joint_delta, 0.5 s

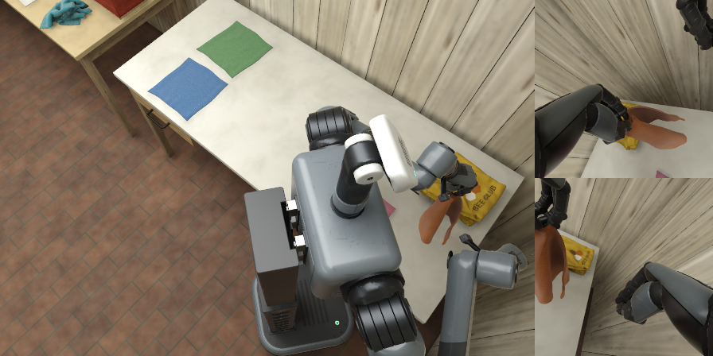R joints 16 50 -36 144 25 -87 49, 450 -118 1175, 1 0 -100, 96 26 1, 0, tips 15 38 122, 24 48 124, 6 50 124, -13 51 121. L joints 16 37 -43 143 9 -102 57, 427 96 1172, -1 1 -100, -100 6 1, 0, tips 20 -43 121, 25 -61 125, 6 -60 125, -13 -53 121. Torso joints 872. Base. Camera -128 -275 2230, 4 44 -90, 98 -17 -4

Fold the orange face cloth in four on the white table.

R505496497497498495505500t501502499i500503500m500500500r500500500 L499502504499505506495499t502471484i498522490m500512495r500499500 B458506349
